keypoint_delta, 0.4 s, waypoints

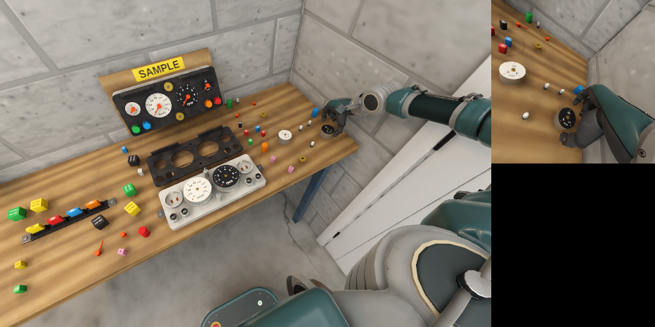R 295 551 543, -1 100 0, -32 0 95, 42, tips 15 8 124, 15 86 125, 6 43 74, -10 40 66, -22 39 59. Base. Camera 599, 0 82 57, 100 0 0

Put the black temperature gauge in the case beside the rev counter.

R498524500502501495499501504t500500500i500500500m500500500r500500500l501500500 B500500500
